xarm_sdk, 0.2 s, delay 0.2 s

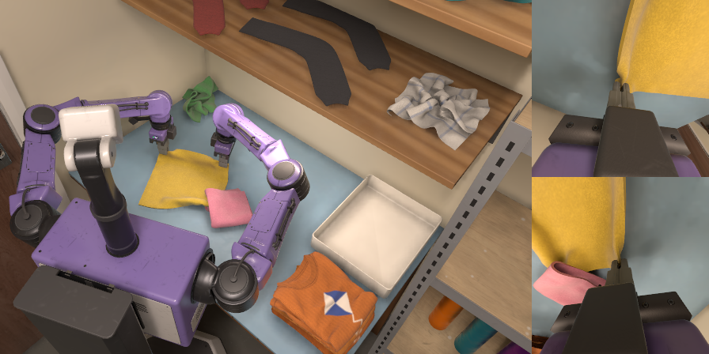R 578 -18 65, 0 10 -99, 100 7 1, 4. L 579 203 47, 0 6 -100, -100 -7 0, 4. Base. Camera -357 -411 1189, 63 16 -76, 30 -95 4
right.set_servo_cartesian([578.2, -17.7, 64.8, 179.7, -5.7, 94.1])
right.set_gripper_position(37)
left.set_servo_cartesian([578.5, 203.2, 47.0, -179.7, 3.3, -85.8])
left.set_gripper_position(36)
base.move(0.0, 0.0, 0.0)

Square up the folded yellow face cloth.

right.set_servo_cartesian([546.8, -24.9, 96.5, 179.9, -7.5, 94.0])
right.set_gripper_position(0)
left.set_servo_cartesian([540.3, 199.3, 91.2, -180.3, 8.0, -86.4])
left.set_gripper_position(0)
